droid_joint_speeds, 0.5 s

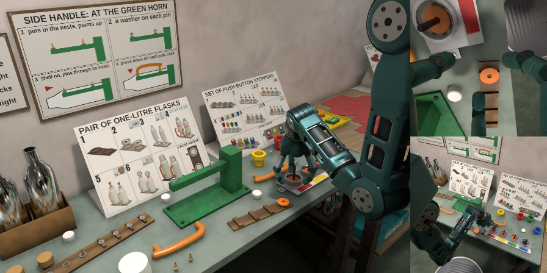R joints 23 -8 123 -20 -80 -152, 342 -155 825, 0 -1 -100, -59 81 -1, 63, tips 0 -40 152, 34 20 153, -34 20 153. Torso joints 684. Base. Camera -46 627 1391, 63 -64 -44, -73 -68 -5

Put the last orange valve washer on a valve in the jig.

[-0.28, -0.13, -0.07, -0.11, 0.12, 0.23, 0.58, 0.000, 0.000, 0.000, 0.000, 0.000, 0.000, 0.000, 0.000, 0.000, 0.000, 0.000, 0.000, 0.000]
